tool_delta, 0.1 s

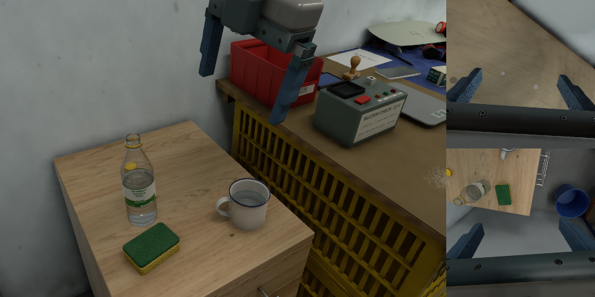R 30 180 384, -17 98 5, 70 15 -70, 110. L 255 131 -481, -37 89 -25, -85 -22 48, 110. Camera 569, 3 58 82, 100 -5 0

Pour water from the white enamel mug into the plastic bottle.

R520465558521495471500 L500500500500500500500
